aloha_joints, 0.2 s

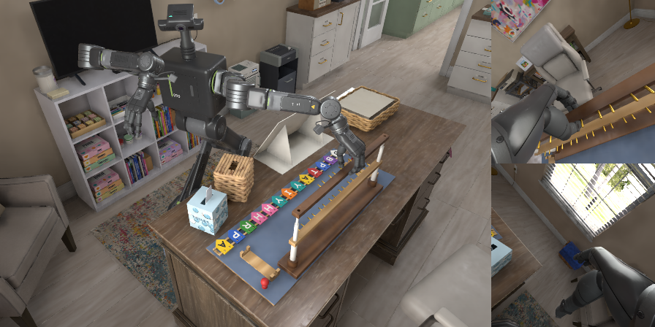R joints 120 7 -86 97 -99 94 -91, 430 76 1148, 0 0 -100, 100 0 0, 96, tips 15 -12 123, 21 106 124, 4 106 125, -13 107 122, -28 104 102. L joints 115 27 87 78 89 55 145, 268 789 1070, 0 0 -100, -23 -97 0, 20, tips 14 -29 124, 24 -63 125, 8 -64 125, -10 -43 56, -21 -38 54. Torso joints 280. Base. Camera 1261 887 1838, -70 -35 -62, -43 90 -1
[2.015, 0.470, 1.518, 1.356, 1.558, 0.960, 2.530, 0.21, 0.014, -0.029, 0.124, 0.024, -0.063, 0.125, 0.008, -0.064, 0.125, -0.010, -0.043, 0.056, -0.021, -0.038, 0.054, 2.098, 0.122, -1.504, 1.687, -1.730, 1.637, -1.588, 1.00, 0.015, -0.012, 0.123, 0.021, 0.106, 0.124, 0.004, 0.106, 0.125, -0.013, 0.107, 0.122, -0.028, 0.104, 0.102, 0.280, 0.000, 0.000, 0.000]

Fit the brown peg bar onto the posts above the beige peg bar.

[2.016, 0.470, 1.517, 1.357, 1.558, 0.961, 2.530, 0.06, 0.017, -0.058, 0.113, 0.022, -0.050, 0.120, 0.006, -0.050, 0.119, -0.011, -0.043, 0.056, -0.020, -0.038, 0.054, 2.097, 0.122, -1.504, 1.688, -1.730, 1.637, -1.588, 1.00, 0.015, -0.012, 0.123, 0.021, 0.106, 0.124, 0.004, 0.106, 0.125, -0.013, 0.107, 0.122, -0.028, 0.104, 0.102, 0.280, 0.000, 0.000, 0.000]
